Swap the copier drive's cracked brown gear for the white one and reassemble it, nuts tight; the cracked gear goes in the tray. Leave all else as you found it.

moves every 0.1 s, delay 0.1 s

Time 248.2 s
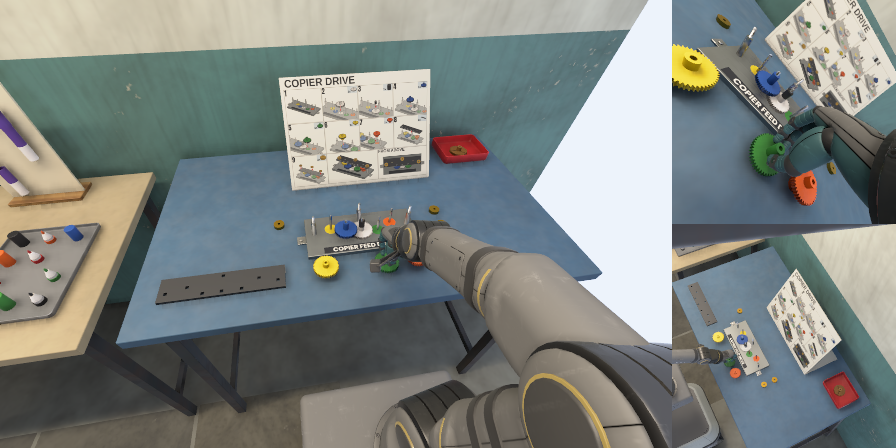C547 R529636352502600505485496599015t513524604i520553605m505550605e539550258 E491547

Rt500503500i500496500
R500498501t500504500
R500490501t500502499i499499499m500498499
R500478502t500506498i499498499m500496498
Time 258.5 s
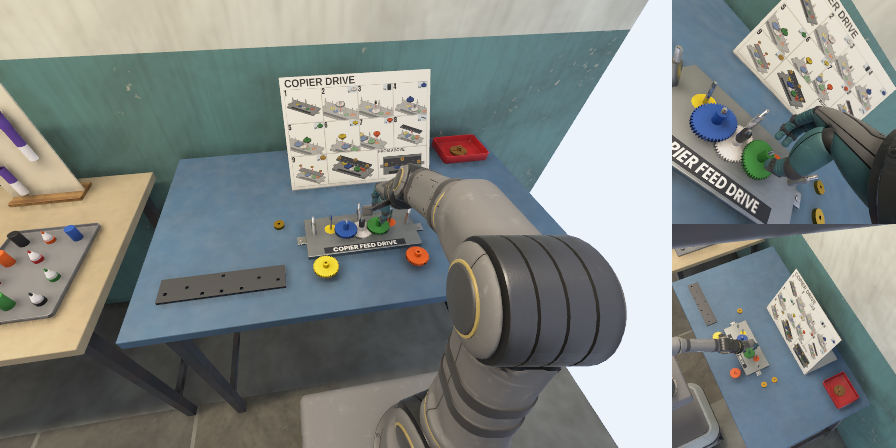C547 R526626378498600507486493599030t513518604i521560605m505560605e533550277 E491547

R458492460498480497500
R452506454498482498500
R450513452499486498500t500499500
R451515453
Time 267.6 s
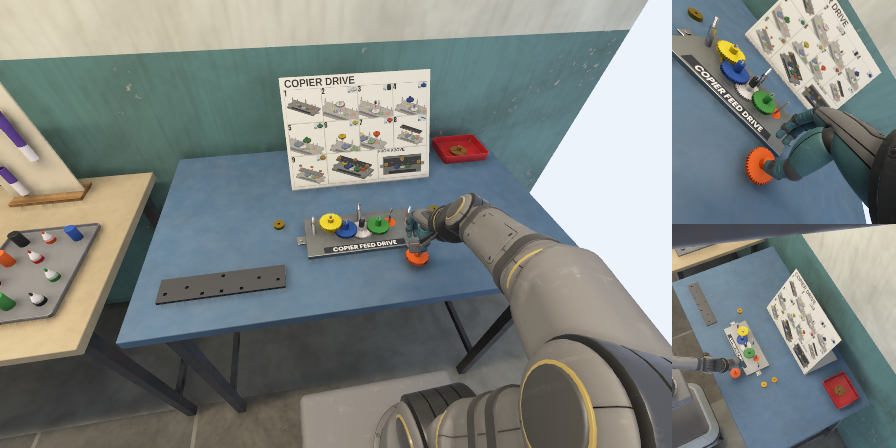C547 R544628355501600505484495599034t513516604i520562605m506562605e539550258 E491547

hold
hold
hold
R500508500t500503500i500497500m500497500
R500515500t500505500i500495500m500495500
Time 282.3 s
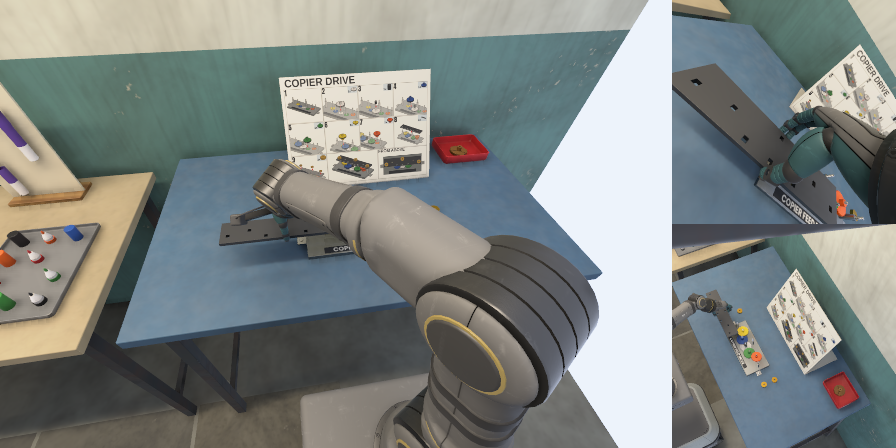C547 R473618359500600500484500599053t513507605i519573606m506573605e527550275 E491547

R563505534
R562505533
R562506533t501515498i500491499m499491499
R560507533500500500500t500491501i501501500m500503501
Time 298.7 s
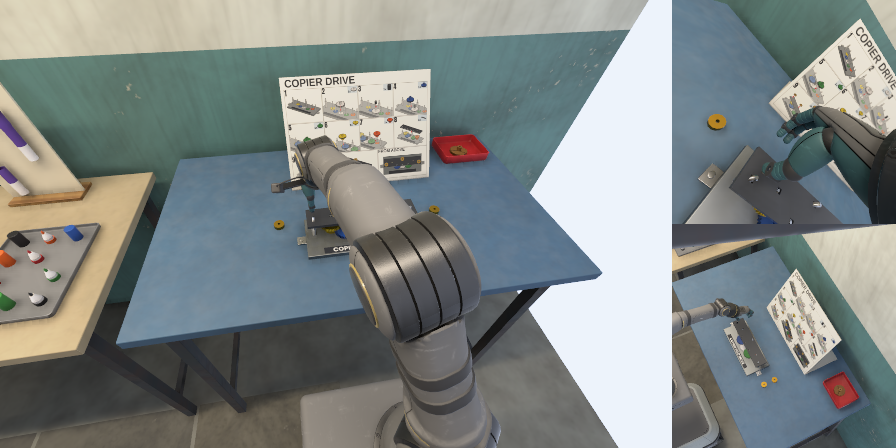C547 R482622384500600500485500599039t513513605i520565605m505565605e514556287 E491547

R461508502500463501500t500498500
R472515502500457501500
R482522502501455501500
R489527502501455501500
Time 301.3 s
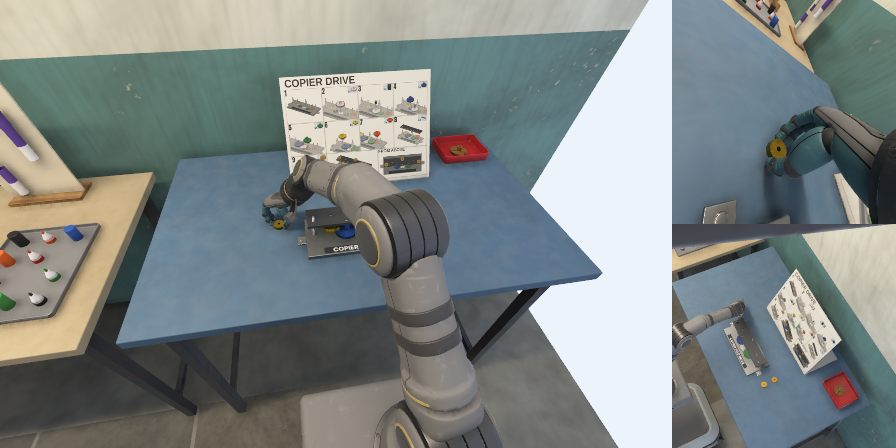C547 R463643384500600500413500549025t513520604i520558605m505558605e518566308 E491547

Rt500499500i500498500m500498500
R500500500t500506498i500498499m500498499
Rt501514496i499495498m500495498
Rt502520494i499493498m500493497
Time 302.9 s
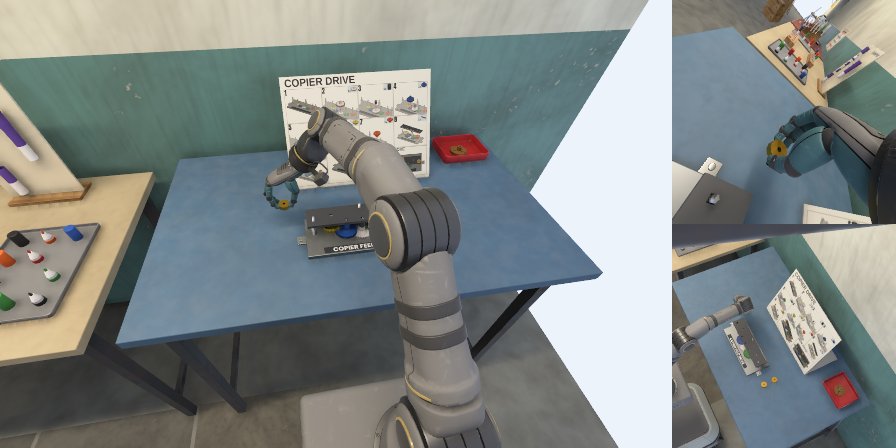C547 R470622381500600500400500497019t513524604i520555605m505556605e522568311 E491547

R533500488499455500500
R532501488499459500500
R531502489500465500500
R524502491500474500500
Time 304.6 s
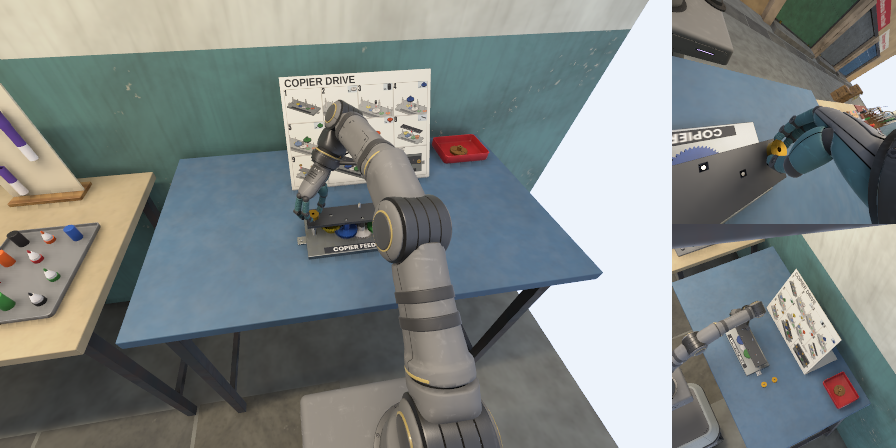C547 R487625375500600500428500431019t513524604i520555605m505556605e525578320 E491547

R500505500
hold
R500502500
hold
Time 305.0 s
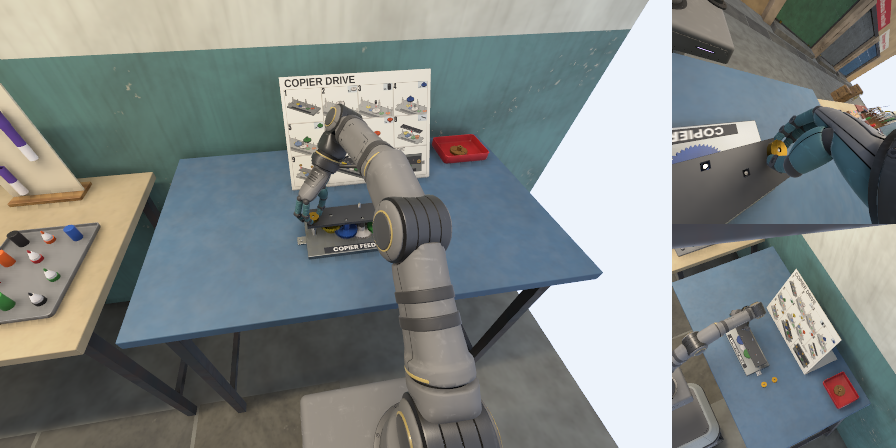C547 R487626375500600500428500431019t513524604i520555605m504556605e525578320 E491547

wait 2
R500500500500507500500
R499500500500516500500
R499500500500530500500t500516495m501491496
R500500500500541500500
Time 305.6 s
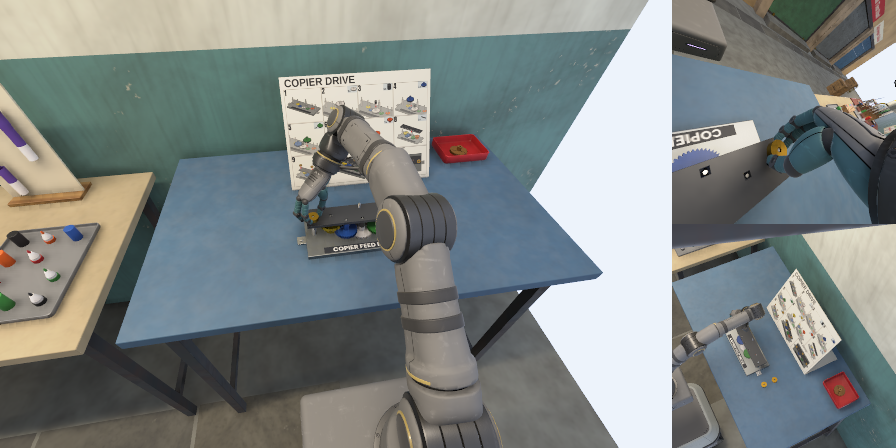C547 R486626375500600500421500438019t513524604i520555605m505556605e526576319 E491547

R500500500500553500500
R500500500500562500500
R499499500500567500500
R499499500500569500500
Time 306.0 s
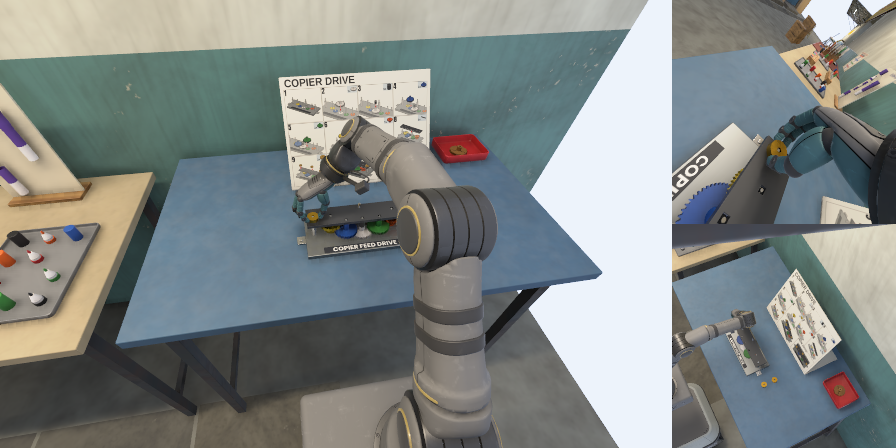C547 R486626375500600500400500493019t513523604i520554605m506556605e529564308 E491547

R499499501500569500500
R499499502500568500500
R499499502500563500500e487487463
R500499502500557500500
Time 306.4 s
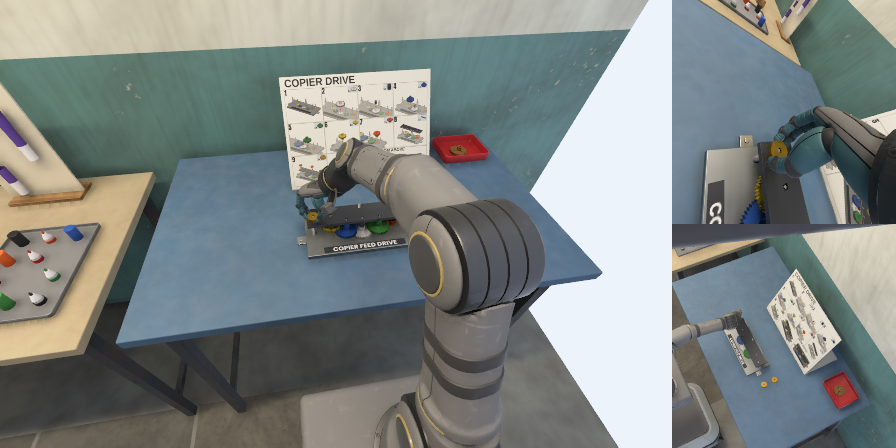C547 R486626375501600499425501566019t511523604i520554605m506556605e528554291 E491547

R500499502501553500500t503517495e482496479
R500499502501551500500
R501499501501550500500
R501500501501553500500
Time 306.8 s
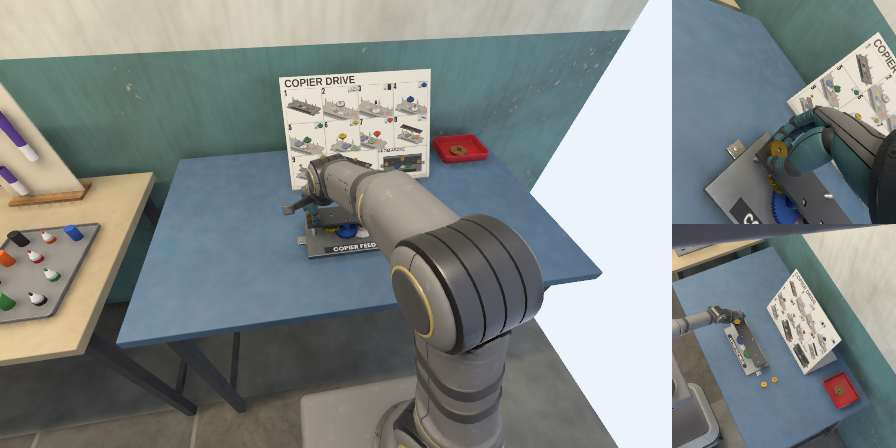C547 R486626375500600499475501597019t512523604i520554605m506556605e523552283 E491547

R501500500500559500500
R501500500500566500500
R501500500501570499500e448524514
R501500500501571499500
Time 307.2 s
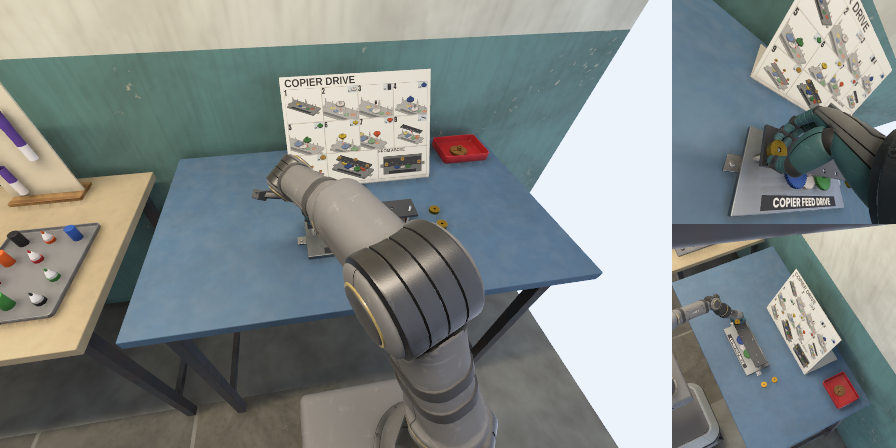C547 R486626375499600499541502591019t513524604i520554605m506556605e514554283 E491547

R501500499500571499500
R501501499500571500500
R501501499500570500500
R501501499499561499500
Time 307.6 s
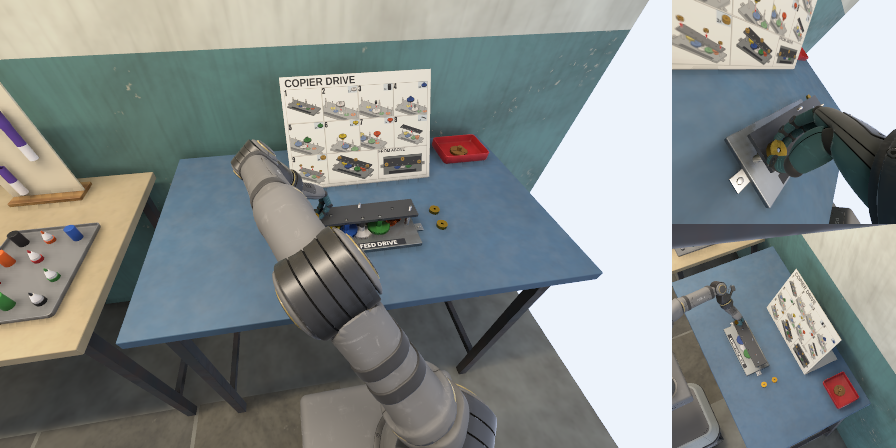C547 R486626375499600500594501533019t513523604i520554605m506556605e498566291 E491547

R501500499499541499500
hold
R501500498
Rt503517495
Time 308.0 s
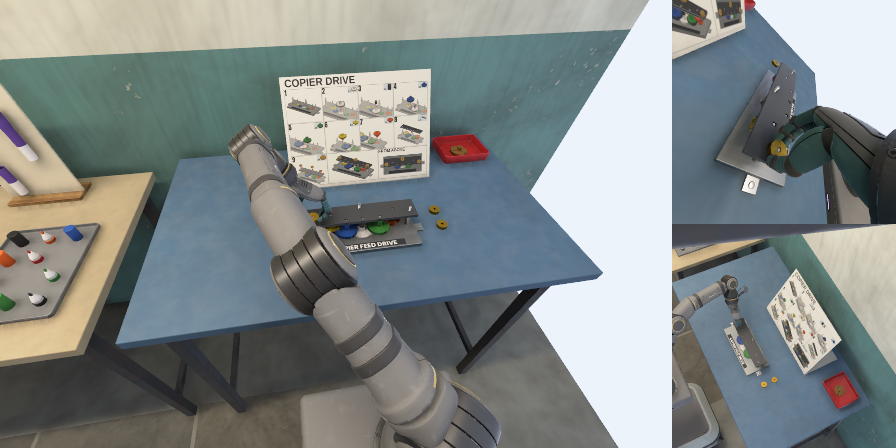C547 R486627375501600500599499488019t513523604i520555605m506556605e493579304 E491547

hold
R501499500500500500500
hold
hold
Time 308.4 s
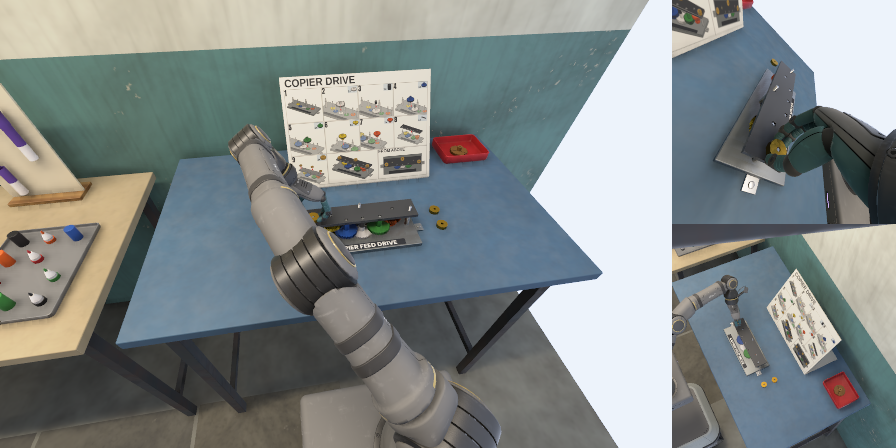C547 R486627375501600500599499487019t515524604i520555605m506556604e493580304 E491547

hold
R501500500500499500500t500516495m499492497
R501500499500497501500t500508498i499497499m499496499
R501500499499492501500t501500500i500501500m501500500
R501500499499483501500t500499500m501501500
R500500499500471501500t500499500i500501500m501502500
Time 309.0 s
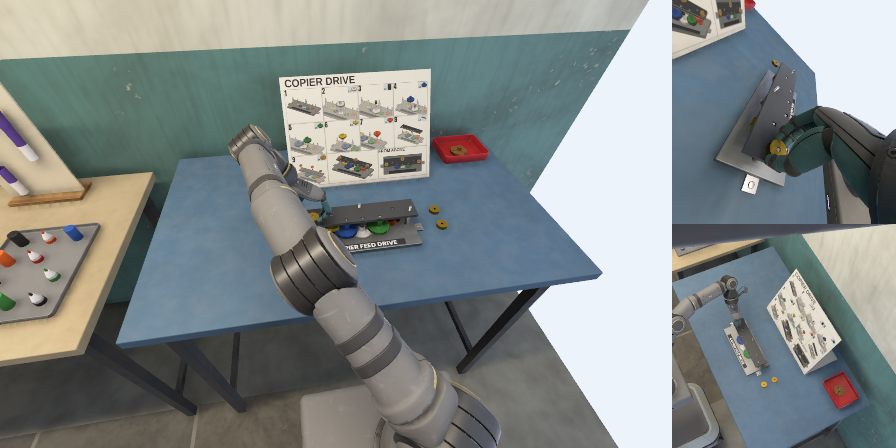C547 R486627375500600500600500490021t515523604i520556605m506556605e493579303 E491547

R500500499500455501500t499498500i500502500m500502500
R500499499500441500500t499497500i500503500m500503500
R501499499500432500500t499497500i500503500m500504500
R501499499501428500500
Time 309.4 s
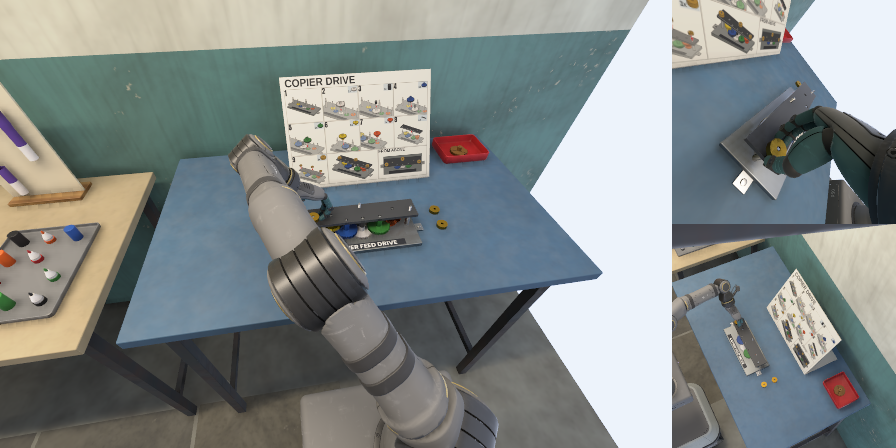C547 R486627375499600499595501532026t515520604i520559605m506559605e496568294 E491547

R502499500501427501500m499501500
R502499501501427501500t499499500
R501499502500432501500t498499500i500501500
R501499502500438500500
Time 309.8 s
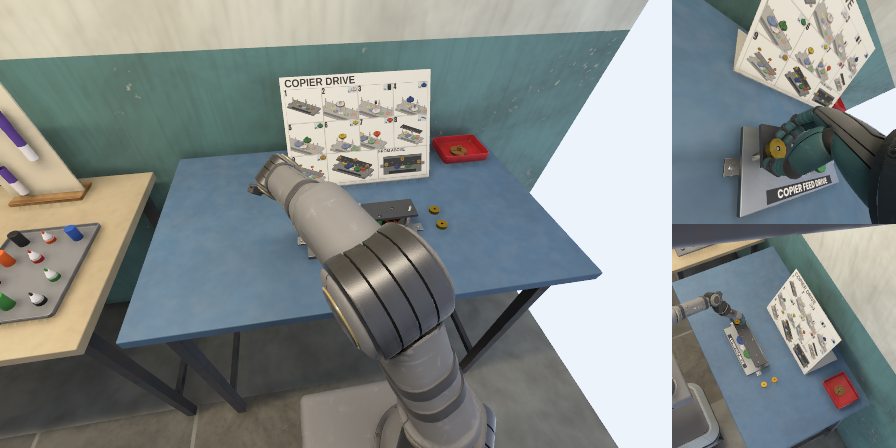C547 R486627374500600499540501592031t515518604i520561605m506561605e512555283 E491547

R500499503501443500500
R501498503501446501500e528497510
R501498503501447501500
R501499502500444501500e524504523
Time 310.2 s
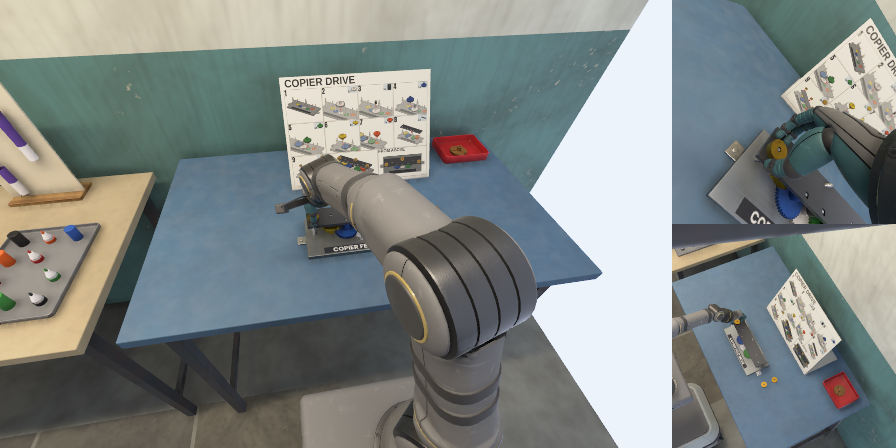C547 R486627375501600499473501596031t513517605i521561605m506561605e523552283 E491547

R500499501500438501500
R500500501500433502500
R500499501500429503500
R500500500499427503500
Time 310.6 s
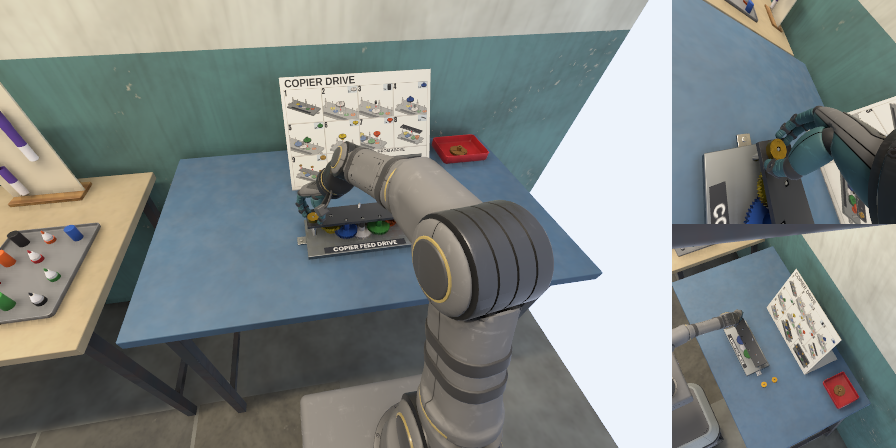C547 R486627375502600500419502559031t513517605i521561605m506561605e529554291 E491547

R501500500499426502500
R502501500499426501500
R501501501499426501500
R501502500499439501500
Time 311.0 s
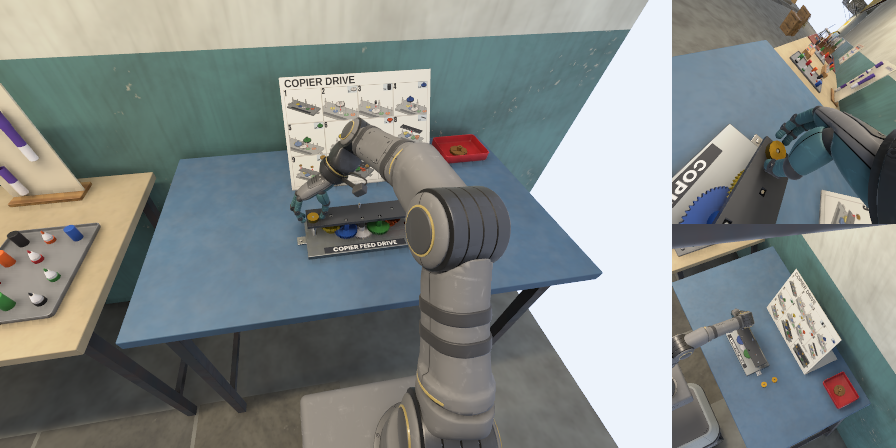C547 R486626375501600501402501479031t513517605i521561605m506561605e532565309 E491547

R501501500499462500500
hold
R501499499
hold
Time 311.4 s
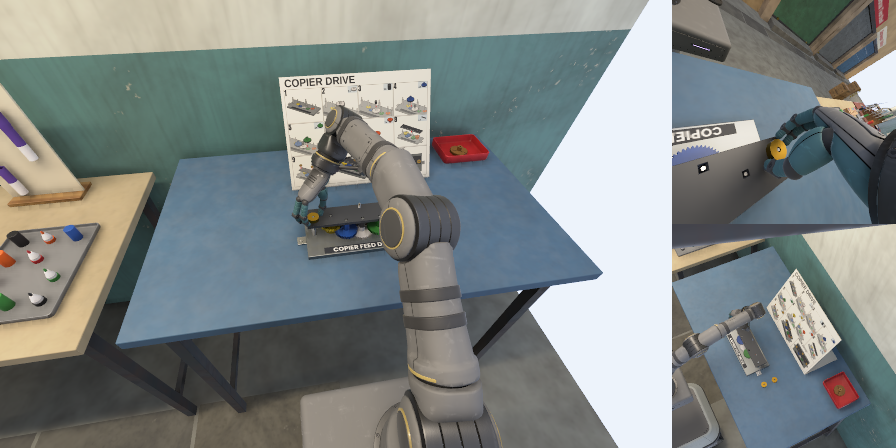C547 R486627375500600500427500432031t513517605i521561605m506561605e527578320 E491547

hold
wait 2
R500500500500501501500t500505500i499496500m500496500
R500499500500502501500
R500499500500506501500t500505500i500496500m500496500
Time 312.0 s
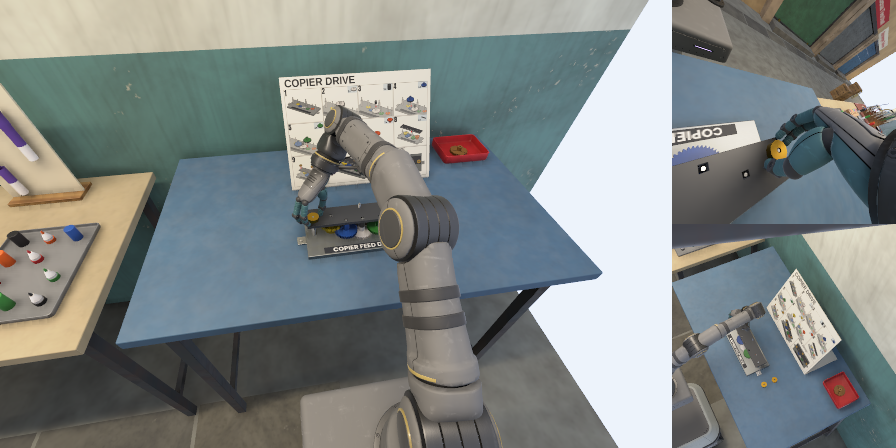C547 R486627374500600500427500432028t513519605i520560605m506559605e527578321 E491547

R500499500500510500500t499499500i500496500m500496500
R500500500500517500500i500496500m500496500
R501500500500525500500t500503499i500501500m500501500
R502499500500541500500t501510498i500499499m500499499
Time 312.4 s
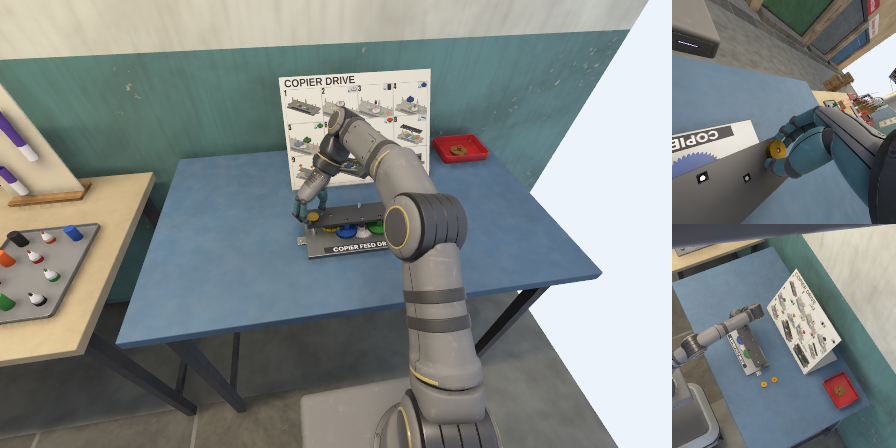C547 R486627374500600500419500442024t513519605i520555605m506555605e529575319 E491547

R502499500500557500500t501514497i499497499m500497498
R501498499500568500500t501509498i499497499m500497499
R500498499500572500500t501510498i499496499m499496499
R499498500500573500500t502511497i499495499m499495498
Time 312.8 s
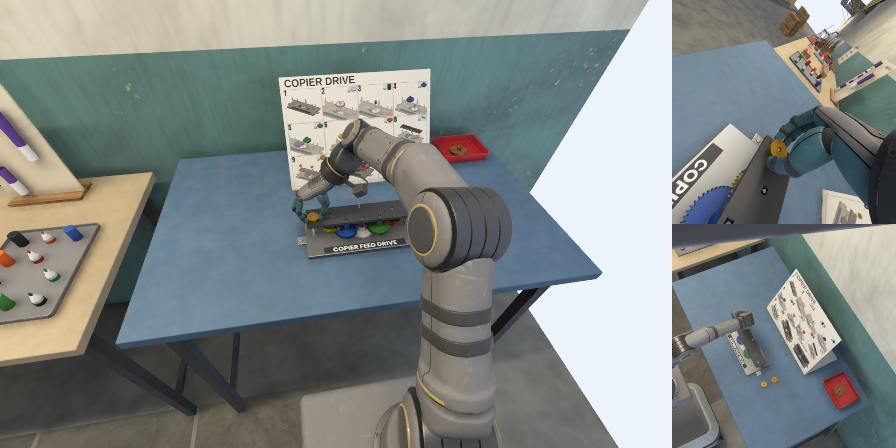C547 R486627374500600500400500501022t512522604i520556605m506557605e532563307 E491547

R498498501500572500500t502513497i499494499m500493498
R499498501500567500500t502515496
R499498502500560500500t502517495i499493498m500492497e483489467
R499498502500555500500
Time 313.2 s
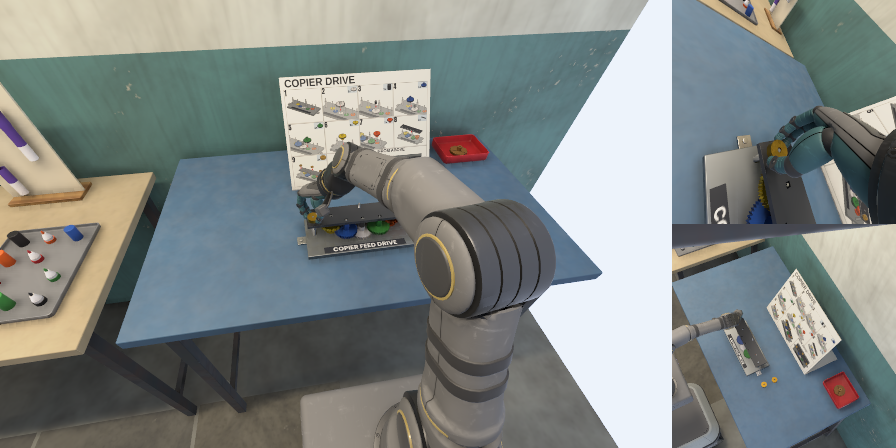C547 R486627375500600499431501572021t512523604i519555605m506556605e530553290 E491547

R499498501500552500500t503518494i499491497m499490496e477497481
R500498501501552500500
R500499500501555500500
R500499500501562499500e463509499
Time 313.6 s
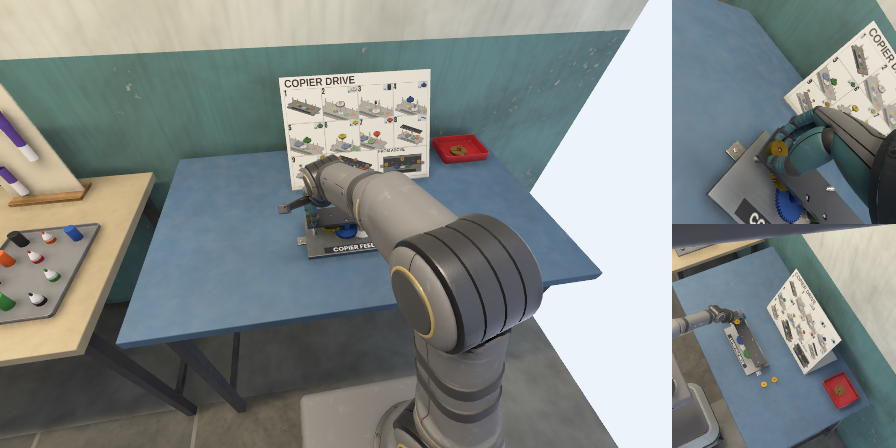C547 R486627375499600498484502599020t512523604i520555605m505556605e523552283 E491547

R500499500501568498500
R500499500501572498500
R500499500500574498500
R500499500500574498500
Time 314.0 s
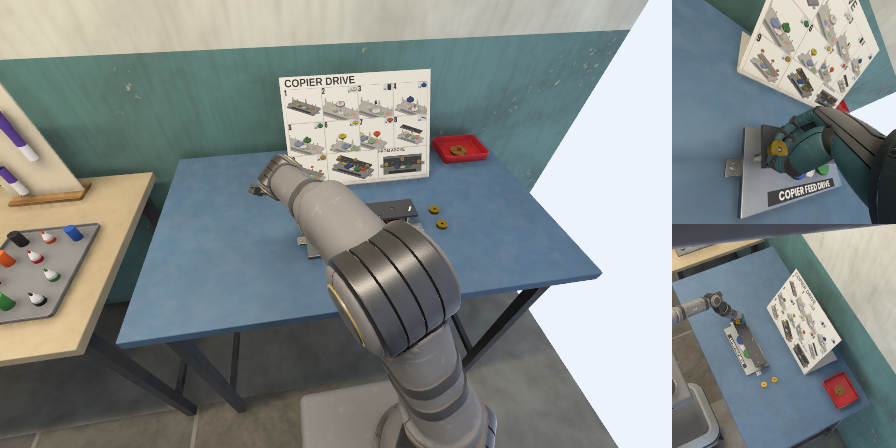C547 R486627375498600500556501583019t513524604i520555605m505556605e511556284 E491547

R500499500499574498500
R501499499499573499500t501518495
R501500499499562499500
R501500499499540500500
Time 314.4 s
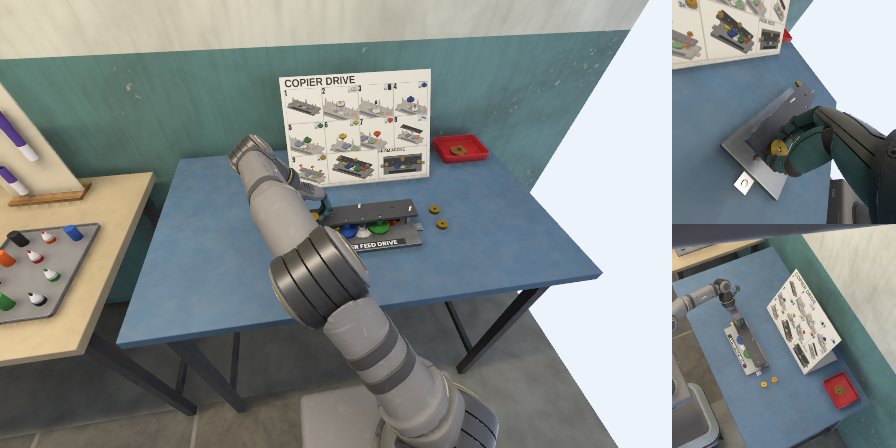C547 R486627375499600500599501513020t513524604i520555605m505556605e495570296 E491547

hold
R501499498500505500500
hold
hold
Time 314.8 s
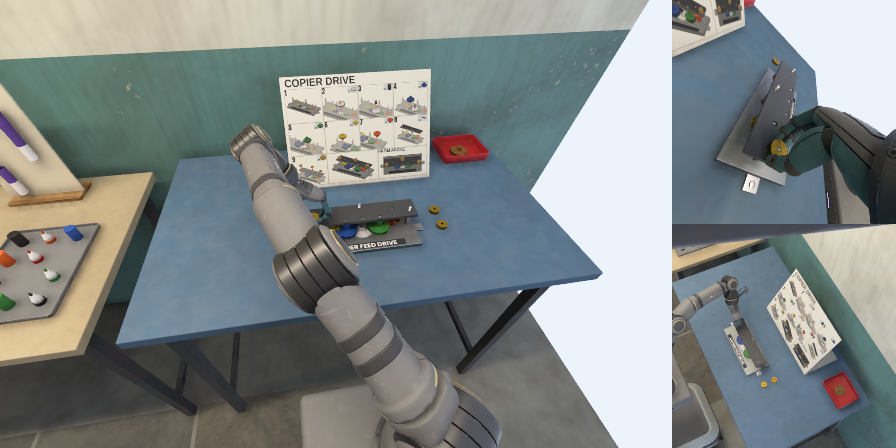C547 R486627375500600500599500488020t514523605i520555605m505556605e494579304 E491547

R501499500500500500500t499518494
hold
hold
hold
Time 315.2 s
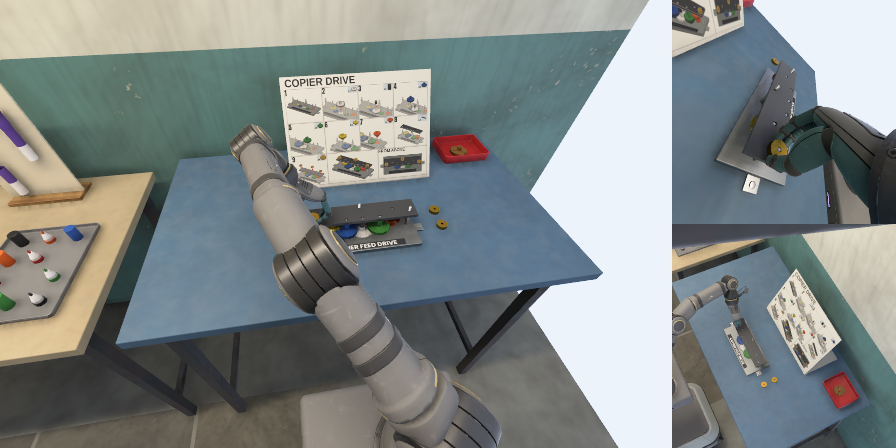C547 R486627375500600500599500487019t513523605i520555605m505556605e494579304 E491547

R501499500500500500500
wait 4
R501499499500497500500t499509497i500496499m500495498
R500499499500492500500t501500500i500499500m500499500
R500499498500482500500t500499500i500501500m500501500
R500499499500471500500t500499500i500502500m500502500
R500499499500455500500t499498500i500502500m500502500
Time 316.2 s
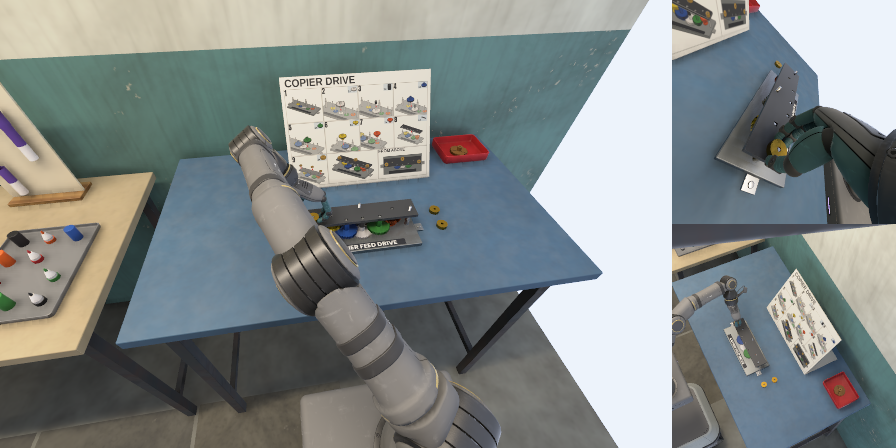C547 R486627375500600500600500494022t514522605i520556605m505557605e494577302 E491547

R500499499500441500500t499498500i500502500m500503500
R501499499500432500500t499496500i500503500m500503500
R501499499500428500500m500502500
R502499500500427501500t500498500
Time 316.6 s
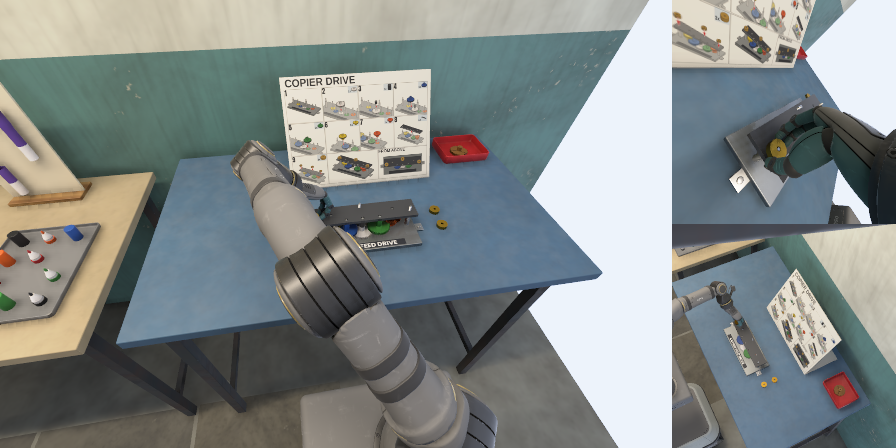C547 R486627375500600500586500551028t513519605i520559605m505560605e499564290 E491547

R502499501500428501500t500499500
R501499501500432501500m500501500
R501499502501437501500i500501500
R500498503501442501500
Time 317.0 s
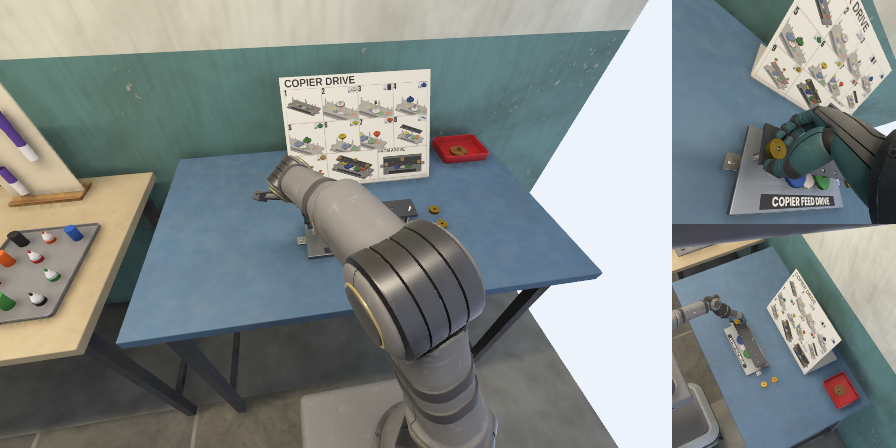C547 R486627374500600498522502598031t513517605i520561605m505561605e516554282 E491547

R501498504501446501500e528497509
R501498504501448501500m501500500e525501516
R501499503501445501500e524504523
R500499501500438501500
